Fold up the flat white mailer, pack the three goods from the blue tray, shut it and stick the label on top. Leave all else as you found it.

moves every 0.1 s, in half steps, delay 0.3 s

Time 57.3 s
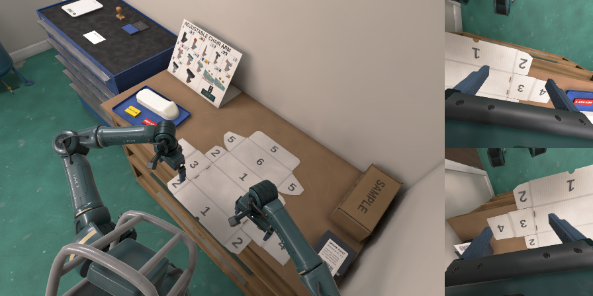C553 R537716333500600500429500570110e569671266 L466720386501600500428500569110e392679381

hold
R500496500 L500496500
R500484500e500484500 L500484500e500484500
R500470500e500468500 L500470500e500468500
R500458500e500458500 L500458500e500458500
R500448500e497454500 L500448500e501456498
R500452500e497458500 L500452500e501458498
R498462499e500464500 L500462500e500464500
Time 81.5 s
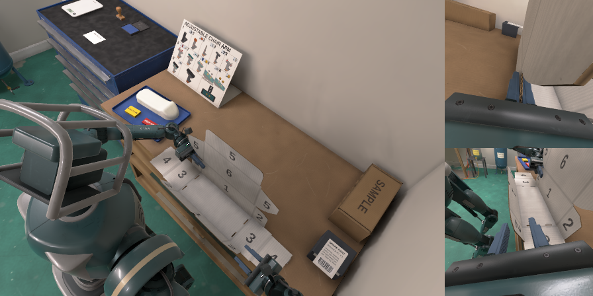C553 R530735317445541573567470568037e521673226 L497743406570520431430497428002e386720426

R570528557486520515500 L499504502
R571528555488520513497 L500504500
R571530558488520513500 L500506500
R563530559488520513500
R521528563492514511500e521516548 L500506500
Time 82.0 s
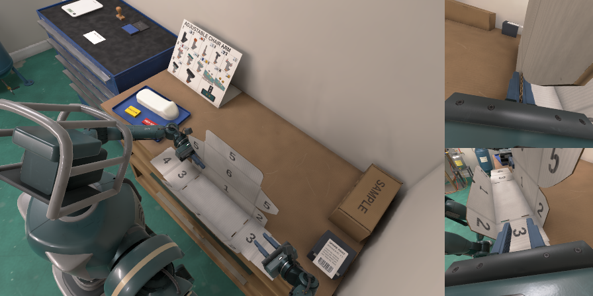C553 R549743332452542577581488557027e533680239 L497743406570520431430497428002e386720426

R476524559496508505500e513508530 L499508502
R453514520
R450504477500498500500
R446500465503486502500
R442502477506474505500
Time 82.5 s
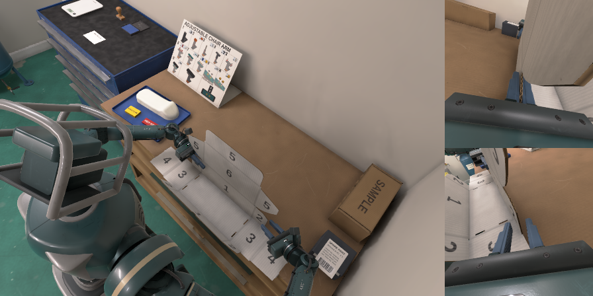C553 R554750347457544579588500547027e540686253 L497743406570520431430497428002e387721426

R445502494508466506500
R454500508508464506500
R457500528510474507500
R458500543510488510500
R467500555507504508500
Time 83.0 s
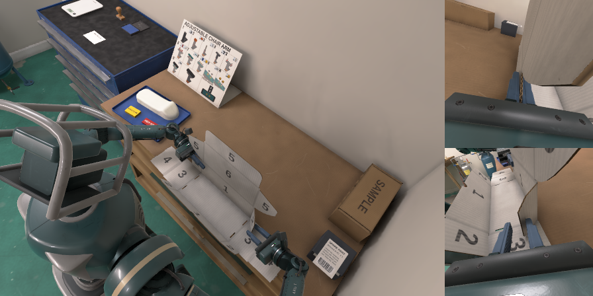C553 R540751342442538572577500563027e539686250 L497743406569520431430497429002e387720426

R479500564503516502500e506506519
R487500570500522500500
R493500567500522500500
R499500542500514500500
R502500511500502500500
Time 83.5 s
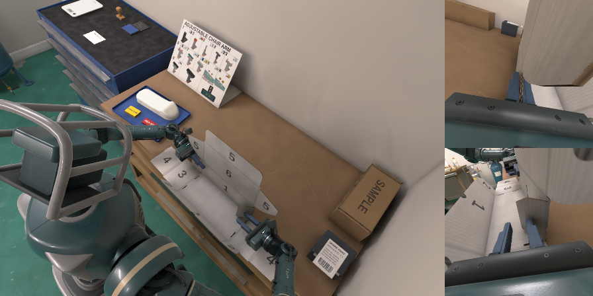C553 R532751355439531573577500564027e541691258 L497743406570520431430497429002e387720426

R503500472500490500500
R506500442498482499500
R518502429497486498500
R529500431494494495500
R539500437492502494500
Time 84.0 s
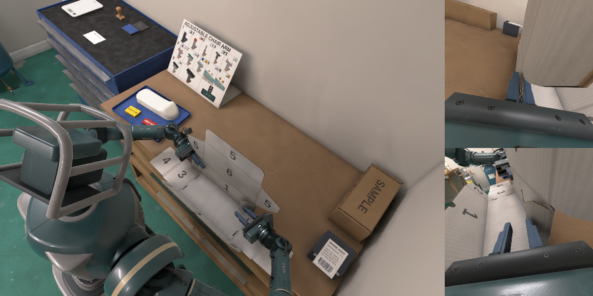C553 R532751358442531575579500562027e541692260 L497743407571520432431497428002e386720426

R541500445492506494500
R527502467494506495500
hold
hold
R499500502
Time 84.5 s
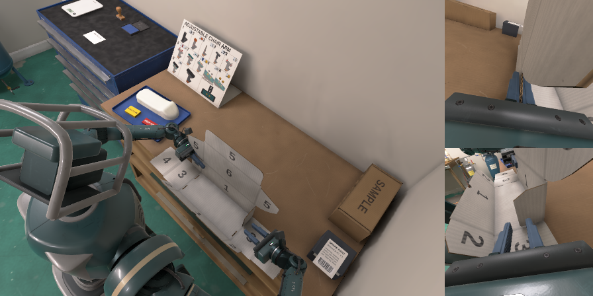C553 R540751341442538572578500563027e539687251 L497743406570520432431497428002e386720426

hold
R501498486508498493500
R498494456522492481500
R496490432533486472500
R495490424537484467500
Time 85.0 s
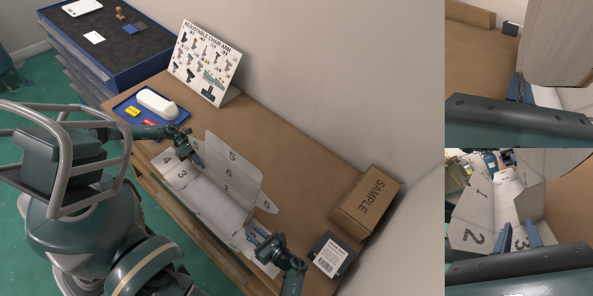C553 R540750341443539572578499562027e538686249 L497743406570520432431497428002e386720426

R488496422533486469500
R476506422527488477500
R459520427519492484500
R445536437
R435536464501498498509
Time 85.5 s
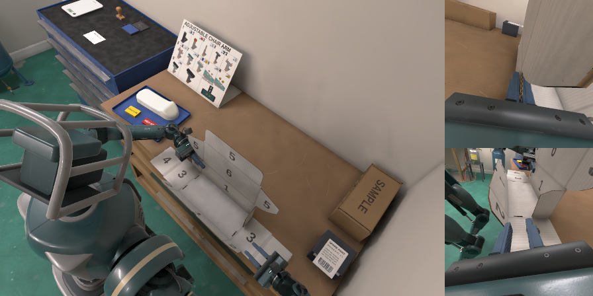C553 R538749322443532576565462565027e532682238 L497743406570520432431497428002e386720426

R426522512
R442504544494500505517
R482490541484500515500
R513480532475500524513
R525478531473500527500
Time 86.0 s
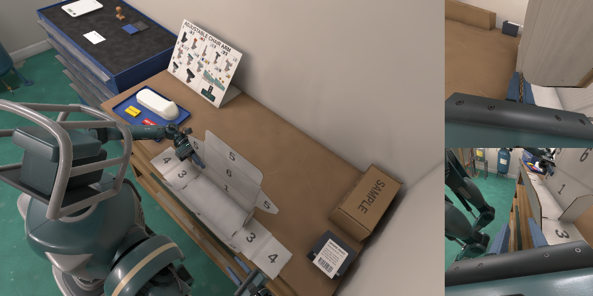C553 R521755314443531576562455565041e528679233 L497743406570520432431497428002e386720426

R524478538476500522506
R522480551484500515500e523512532
R511486558491500508500
R487492558
R471498553500500500481
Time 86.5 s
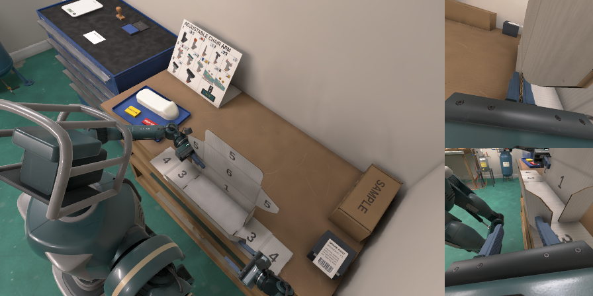C553 R524750324436534569568483571061e531682236 L497743407571520432431497428002e386720426

R468498543
R469500535500500500469
R469500532
R466500529502500501471
R463502527
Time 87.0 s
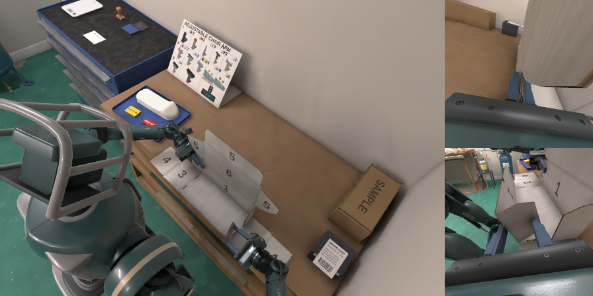C553 R520749338435534568568486572043e535685243 L497743406570520431430497428002e387720426

R469502522500500500500
R484502511
R506500495500500500516
R541500468
R569496441501496496500
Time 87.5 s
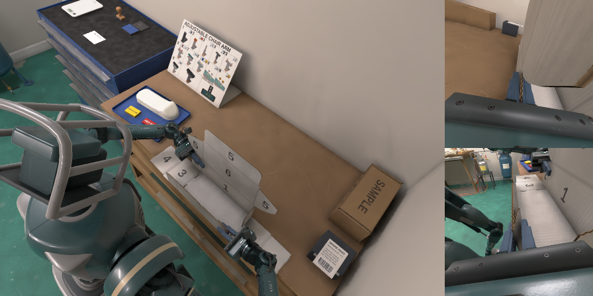C553 R512749343435534568569486572011e536687246 L497743407570520431430498428002e386720426

R574488431501492488500
R559474437500484477500
R536456452496472465500
R521446466495464456503
R516444472497462453500
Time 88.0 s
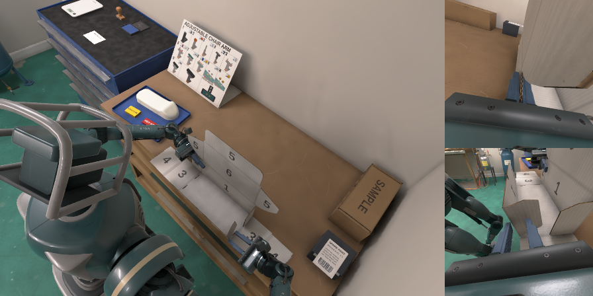C553 R525747331435538566564482574027e534684241 L497743407570520432431498428002e386720426

R512456481497462453500
R502472497496462452500
R497488510497462453500
R494498521497462453500
R494502525497464453503
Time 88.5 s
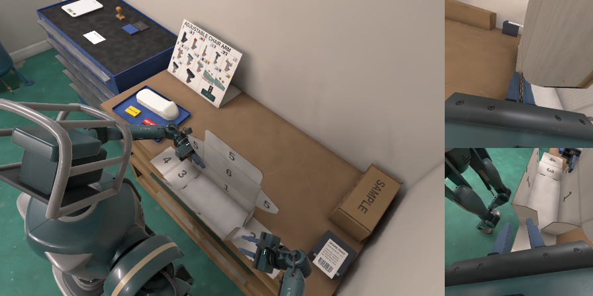C553 R530734323439567542525465591030e531677236 L497743407570520432431498428002e386720426

R494502525497464453500e525496534
R495500526497464453500
R495500526497464453500
R495500526497462453500
R497498528497462453500
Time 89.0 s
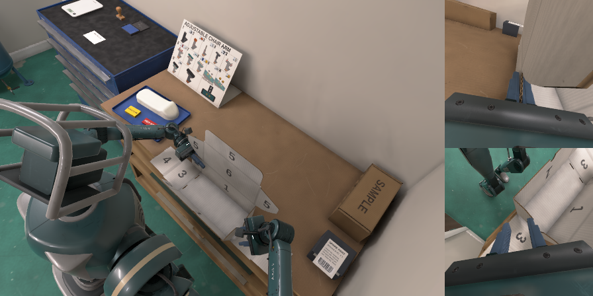C553 R529733329463590522476468592033e535677242 L497743407570520432431498428002e386720426

R496498529497464453500
R496496529497464453500
R498496523496470462500
R500498513499486482500
hold
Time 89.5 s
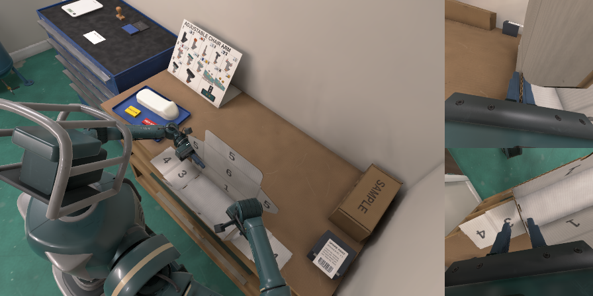C553 R527732337501599513436490576033e542676255 L497743407570520432431498428002e386720426

R500502500500500500500
R500502500
hold
hold
R496528495509500492500
